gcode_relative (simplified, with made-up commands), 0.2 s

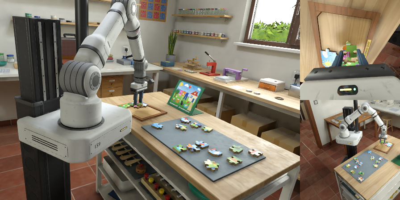R -18 547 67, 0 -1 -100, -8 -100 1, 43. Base. Camera 617 -569 507, -42 85 -31, 88 47 8

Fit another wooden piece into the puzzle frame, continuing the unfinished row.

G91 G1 X-28.3 Y12.4 Z-6.8 A-0.2 B-0.3 C-7.2 S32.8
